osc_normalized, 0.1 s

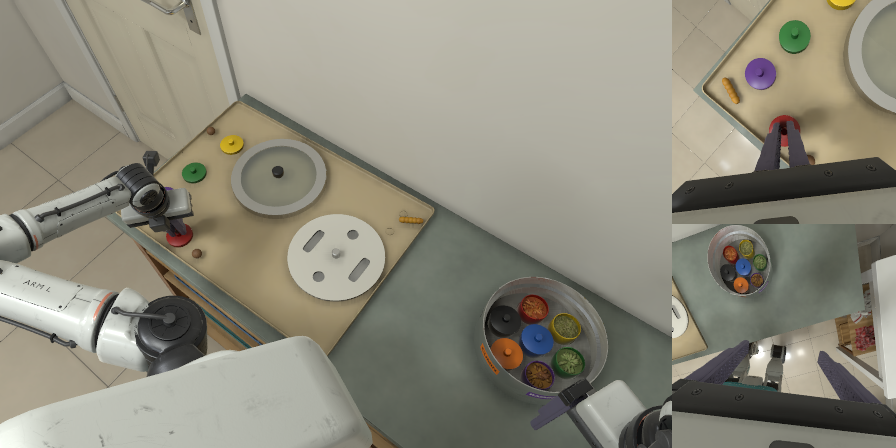R 416 -145 1155, 0 0 -100, 0 -100 0, 128. L 90 632 828, 7 23 -97, 96 -27 0, 12. Base. Camera 155 -80 1808, 22 48 -85, 89 -46 -3

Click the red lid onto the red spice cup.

[0.000, 0.000, 0.000, 0.000, 0.000, 0.000, -1.00, 0.017, -0.015, 0.061, 0.000, 0.000, 0.000, 0.99, 0.000, 0.000, 0.000]
